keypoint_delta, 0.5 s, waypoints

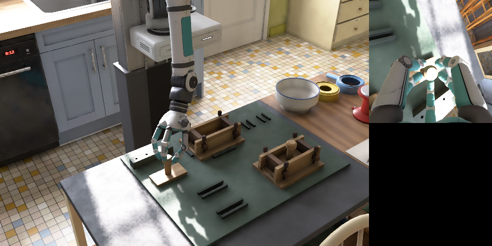R -73 861 1041, -23 79 -57, -79 19 58, 39, tips 0 -27 147, 27 -9 147, 15 21 147, -17 24 146, -26 -8 147. Base. Camera 956, -1 57 82, 100 2 0

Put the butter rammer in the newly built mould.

R500504501483504511516496487t500505500i492503500m498497499r504495500l505501499 B500500500
